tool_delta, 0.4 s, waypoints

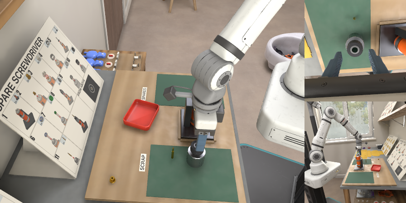R 130 613 499, 0 100 0, 7 0 100, 54. Camera 734, 1 70 72, 100 -1 0

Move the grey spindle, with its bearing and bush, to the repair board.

R499527405500499500483
